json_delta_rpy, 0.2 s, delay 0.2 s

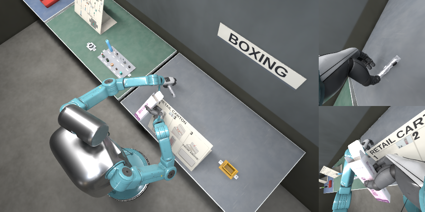R 446 -16 1072, -9 99 -11, 70 -2 -71, 24, tips 15 26 125, 21 65 125, 4 65 125. L 705 91 852, 10 15 -98, -94 34 -4, 34, tips 15 -23 124, 21 -71 125, 4 -71 125. Base. Camera 233 -496 2217, 21 35 -91, 73 -68 -9

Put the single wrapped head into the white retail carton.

{"right": {"grip": 0.09, "index": {"index_x": -0.2, "index_y": 1.0, "index_z": 0.3}}, "left": {"position": {"x": 1.1, "y": 1.5, "z": -11.6}}}
